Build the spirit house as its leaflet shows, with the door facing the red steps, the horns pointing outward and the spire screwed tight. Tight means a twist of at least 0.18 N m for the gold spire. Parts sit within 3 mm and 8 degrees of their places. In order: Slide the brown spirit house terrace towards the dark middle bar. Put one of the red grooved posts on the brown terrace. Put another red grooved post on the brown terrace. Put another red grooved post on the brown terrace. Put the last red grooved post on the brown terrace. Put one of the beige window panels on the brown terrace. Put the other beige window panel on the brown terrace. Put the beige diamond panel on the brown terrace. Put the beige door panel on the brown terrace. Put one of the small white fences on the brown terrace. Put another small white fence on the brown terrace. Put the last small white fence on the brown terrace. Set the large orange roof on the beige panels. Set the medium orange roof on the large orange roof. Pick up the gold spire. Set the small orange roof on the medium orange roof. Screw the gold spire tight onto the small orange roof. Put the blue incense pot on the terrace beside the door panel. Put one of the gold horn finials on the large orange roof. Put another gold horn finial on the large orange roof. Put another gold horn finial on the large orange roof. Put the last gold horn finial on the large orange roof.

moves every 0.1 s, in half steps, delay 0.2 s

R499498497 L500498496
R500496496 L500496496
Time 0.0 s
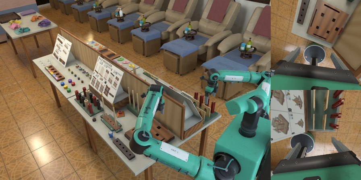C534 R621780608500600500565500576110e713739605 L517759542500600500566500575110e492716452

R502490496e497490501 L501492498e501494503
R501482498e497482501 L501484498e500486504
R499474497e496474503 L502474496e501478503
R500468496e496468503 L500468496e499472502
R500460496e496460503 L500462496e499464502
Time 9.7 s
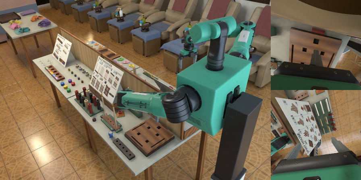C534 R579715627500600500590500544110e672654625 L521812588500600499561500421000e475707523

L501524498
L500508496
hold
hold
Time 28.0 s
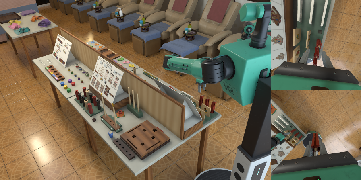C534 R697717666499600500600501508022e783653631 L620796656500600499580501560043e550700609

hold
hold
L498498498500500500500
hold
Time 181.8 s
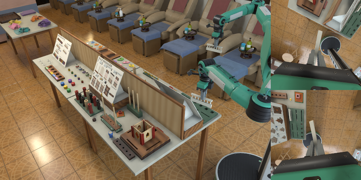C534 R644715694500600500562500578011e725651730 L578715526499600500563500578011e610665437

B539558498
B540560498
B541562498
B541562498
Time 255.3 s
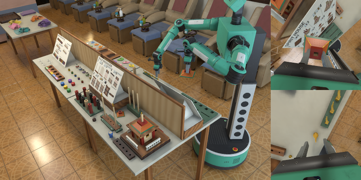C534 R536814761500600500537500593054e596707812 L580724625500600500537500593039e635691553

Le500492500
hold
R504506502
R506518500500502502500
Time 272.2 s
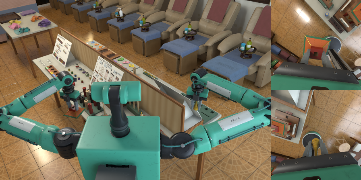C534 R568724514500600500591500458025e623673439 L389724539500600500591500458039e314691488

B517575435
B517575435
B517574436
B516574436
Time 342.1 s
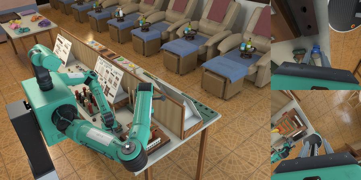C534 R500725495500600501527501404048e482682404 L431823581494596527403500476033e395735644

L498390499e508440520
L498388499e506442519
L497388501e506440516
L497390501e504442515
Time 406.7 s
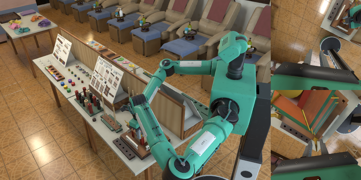C534 R489794539500600502599500485026e542703608 L491725471500600501563499577026e526686385

R515402518500498500500
R525398533500490500500
R534404547500484500500
R542408555499482498500
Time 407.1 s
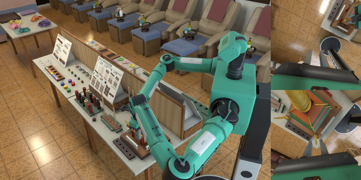C534 R492774543499600502599501488026e544692615 L491725471500600501563499577026e526686385

R544412561499480498500
R544414562499480498500
R547418564499482498500
R551426569499482498500e557456566
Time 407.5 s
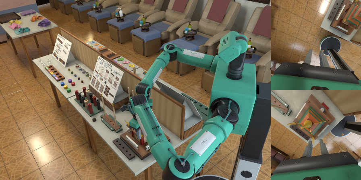C534 R500755555499600502600501502026e553681629 L491725471500600501563499577026e526686385

R556440577500480500500
R561454584500476500500
R565466589499472498500
R566474593499470498500
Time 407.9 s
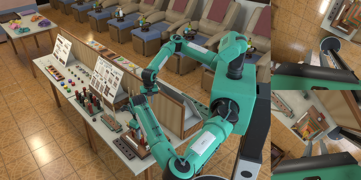C534 R510743568499600501599501515026e566673645 L491725471500600501563499577026e526686385

R566478593501472497500
R566478593501474497500e592500564
R566476591499474498500e596502558
R568476590499472498500e599510553
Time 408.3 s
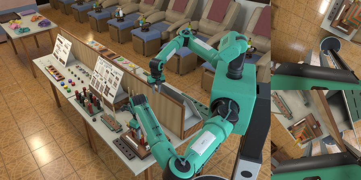C534 R523738588499600501594501535026e585673660 L491725471500600501563499577026e526686385

R568478590501472497500e601512548
R566478593501472497500e603514541
R566476591500474500500e607518535
R566476591500474500500e606518527
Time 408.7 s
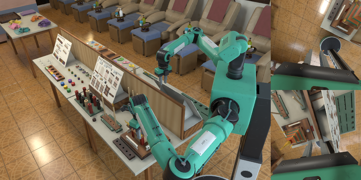C534 R536733607500600500585500553026e608675671 L491724471500600501563499577026e526686385

R566478591499472498500
R565478589499472498500
R561478584501476497500
R548484565501482497500
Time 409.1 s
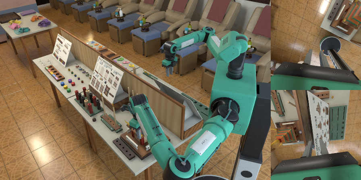C534 R550728626499600499572501569026e632681676 L491724471500600501563499577026e526686385

R531488544502488499500
R517494522502494499500
hold
hold
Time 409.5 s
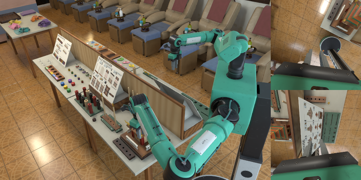C534 R558725638500600499563501577026e643684677 L492724471500600500563500577026e526686385

hold
hold
hold
hold
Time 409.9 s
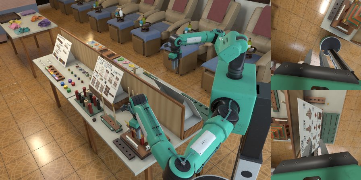C534 R558725639500600500563500578026e642684677 L491724471500600500563500577026e526686385

R501500497
hold
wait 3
B498497501
B494492503
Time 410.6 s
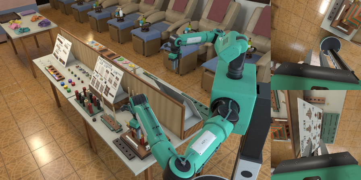C534 R558725638500600500563500578026e642684677 L491724471500600500563499577026e526686385

R504498500 B489487505
B485481506
L510494503498500501500 B481476508
B477471510
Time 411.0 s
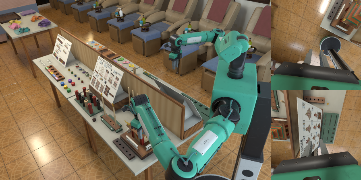C534 R561725640501600500562500578026e646684680 L496725472500600501563499578026e533686387

L503498503 B474467511
B471462513
B467458515
B464454516
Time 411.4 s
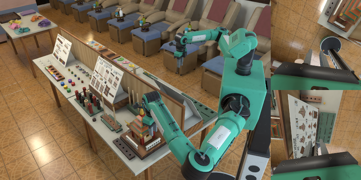C534 R573725647500600500560500580026e656684689 L514725477500600500560500580026e552686393

B462451516
B460448517
B458446518
B457444520
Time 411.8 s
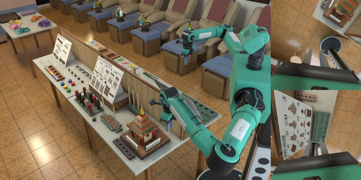C534 R587725656500600500556500583026e669684704 L535724484500600500556500583026e580686403

B456443520
B455441520
B454441520
B455441520
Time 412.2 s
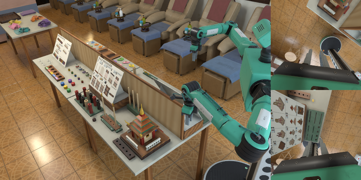C534 R605725669500600500551500586026e684684722 L563725494500600500551500586026e613686417

B455442520
B456443519
B457445519
B459447518
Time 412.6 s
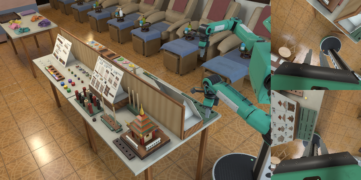C534 R625725686500600500545500589026e699684741 L595724509500600500546500589026e646686432

B461450517
B463452516
B466456515
B469460514
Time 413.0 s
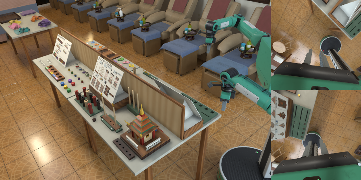C534 R640725700500600500541500591026e710684758 L619724521500600500541500591026e673686447

B473465512
B476469511
B479474509
B483479507
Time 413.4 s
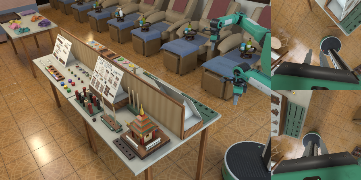C534 R649725709500600500538500593026e718684771 L633724530500600500538500593026e692686459

B488484505
B492489504
B496495502
hold
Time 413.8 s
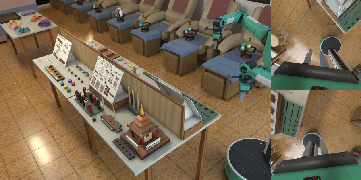C534 R654725715500600500536500593026e721684777 L643724536500600500536500593026e701686465

hold
hold
hold
hold
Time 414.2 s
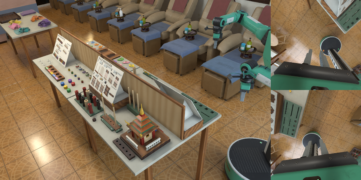C534 R654725715500600500536500593026e722684778 L643725535500600500536500593026e702686465

hold
hold
hold
hold
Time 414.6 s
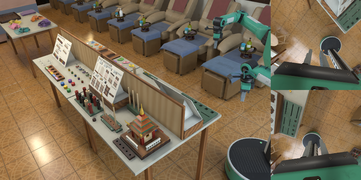C534 R654725715500600500536500593026e722684778 L643724535500600500536500593026e702686465

hold
hold
B503497500
B507492500
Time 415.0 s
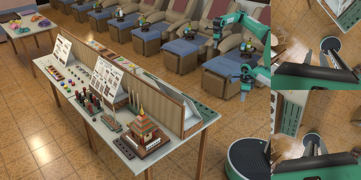C534 R654725715500600500536500593026e722684778 L643724535500600500536500593026e702686465

B511486500
B515481500
B519477499
B523472499
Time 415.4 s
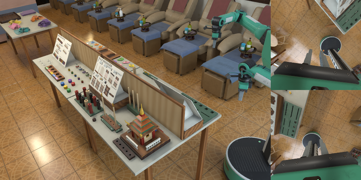C534 R650725720500600500536500593026e717684783 L639725540500600500536500593026e698686470

B527468499
B531464500
B534460499
B536456499
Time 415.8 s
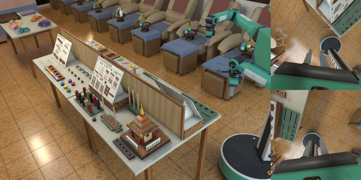C534 R640725734500600500536500593026e708684797 L629724555500600500536500593026e687686484

B539452499
B542450499
B544448499
B545446499
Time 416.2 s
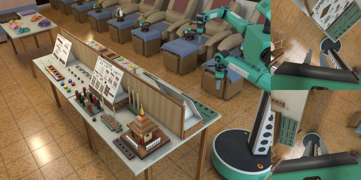C534 R625725756500600500536500593026e693684818 L613724576500600500536500593026e672686506

B546444499
B547443499
B548442499
B548442499
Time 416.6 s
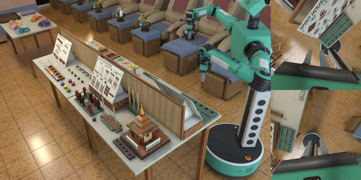C534 R607725781500600500536500593026e675684843 L595725601500600500537500593026e653686531

B548443499
B547444499
B546445499
B544447499
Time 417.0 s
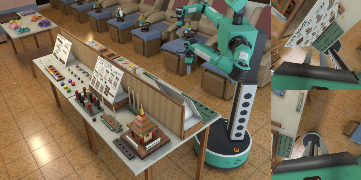C534 R586725811500600500537500593026e657684869 L573724631500600500537500593026e634686557

B542449499
B540452499
B537455499
B535459499
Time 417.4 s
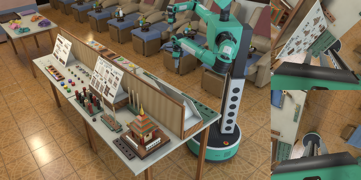C534 R573725831500600500537500593026e641684892 L559724651500600500537500593026e617686580

B532462499
B528466500
B524470500
B521475499
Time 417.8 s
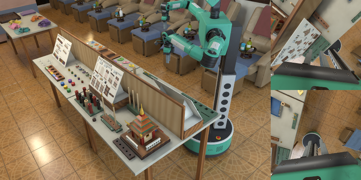C534 R560725849500600500537500593026e629684910 L546724669500600500537500593026e604686597

B517480499
B512485500
B508490500
B504495500
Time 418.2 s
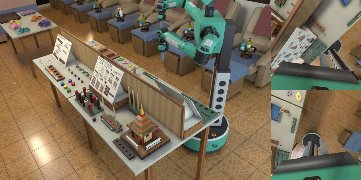C534 R553725859500600500537500593026e623684920 L539724680500600500537500593026e598686607

hold
hold
L499512518500514500506
L490528543500530500500
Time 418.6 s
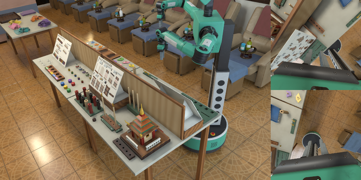C534 R553725859500600500537500593026e622684921 L539724680500600500537500593026e597686608

L484546569500546500500
L483556587500556500500
L483560593500562500500
L483560593502564502500e417506559
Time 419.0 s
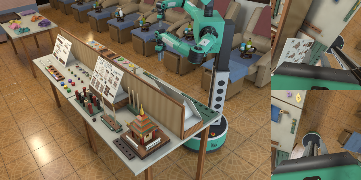C534 R553725859500600500537500593026e622684921 L536733693501600499564500577032e585687614

L483560591502564502500e421506560
L483560591502564502500
L483560593502564500500
L481560593500564500500
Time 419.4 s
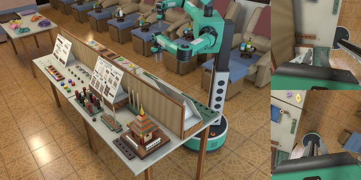C534 R553725859500600500537500593026e622684921 L531748715500600500594500534032e568689627

L481560591500564502500
L481560591502564502500
L483560591502564502500e442524585
L483560591502564502500
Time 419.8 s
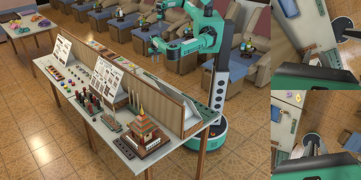C534 R553725860500600500537500593026e622684921 L527760733501600499600499493032e553695644

L481560591502562502500
L481562589500562500500
L479562589500564500500
L479560589502564502500
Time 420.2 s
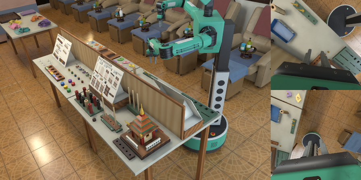C534 R553725860500600500537500593026e622684921 L523774753501600499586499448032e543702663

L481560591502564502500e477532599
L481560589502564502500
L481560589502564502500
L481560589502564502500
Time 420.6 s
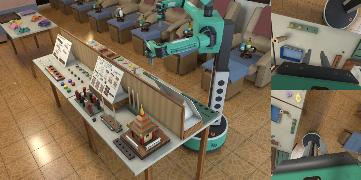C534 R553725860500600500537500593026e622684921 L518789775501600500547499412032e538709684

L479560589502562502500
L479562587500562502500
L482568577500558502500e518540603
L485572563502548502500e523544589
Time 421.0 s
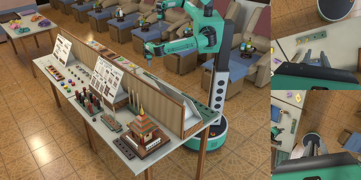C534 R553725860500600500537500593026e622684921 L514801792501600499508499400032e539718706

L490564537502528502500e521540561
L497550512
L498524500
hold
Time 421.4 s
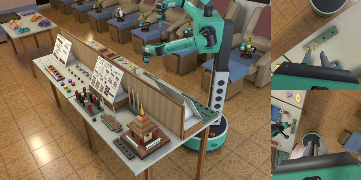C534 R553725860500600500537500593026e622684921 L512814802501600500485500401032e543726720

L500498496
hold
hold
hold
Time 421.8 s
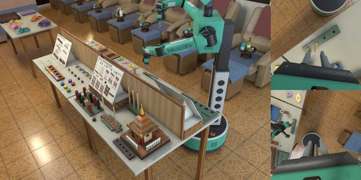C534 R553725860500600500537500593026e622684921 L512815802500600500485500401032e543727720

L500498496
L500498494
L500498494
hold
hold
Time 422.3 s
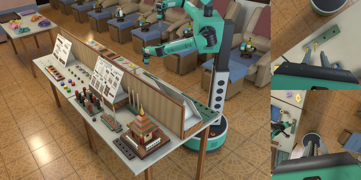C534 R553725860500600500537500593026e622684921 L511816801500600500485500401032e543727719

L506512502500502502500
L508528504
L508542502
L504548500
